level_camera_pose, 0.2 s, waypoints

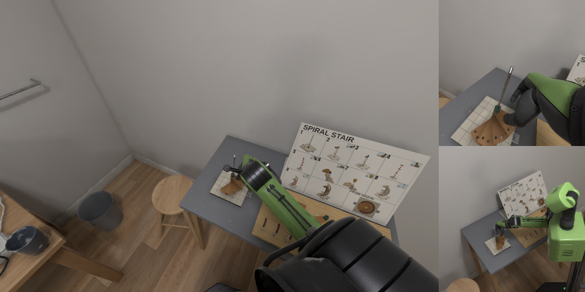R 83 587 419, -23 96 17, 37 -8 93, 18, tips 15 24 124, 15 70 126, 6 43 74, -10 40 66. Base. Head -29 46. Camera 719, 0 72 70, 100 0 0
R521647355477596517537492593018t500500500i500500500m500500500r500500500 B500500500 E500500

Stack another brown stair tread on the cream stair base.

R521647355477596517537493593017r500500499
